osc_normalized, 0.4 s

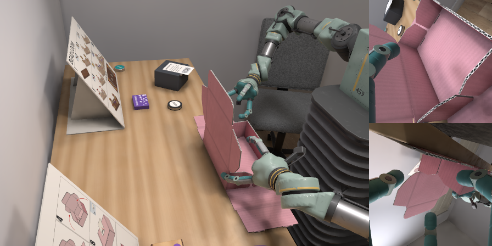R 408 -263 49, 69 70 -18, -68 71 17, 73, tips 0 -45 147, 38 22 146, -38 22 147. L 484 61 83, -1 -92 -39, -89 18 -42, 137, tips 0 89 142, 45 -26 152, -70 -57 140. Base. Camera 850 680 675, -21 -79 -57, -97 23 4

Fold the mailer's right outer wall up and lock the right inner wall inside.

[0.156, -0.024, -0.099, 0.000, 0.000, 0.000, -0.03, 0.000, 0.000, 0.000, 0.000, 0.000, 0.000, 0.000, 0.000, 0.000, 0.000, 0.000, 0.000, 0.000, 0.000, 0.000, -0.72, 0.000, 0.000, 0.000, 0.000, 0.000, 0.000, 0.000, 0.000, 0.000, 0.000, 0.000, 0.000]
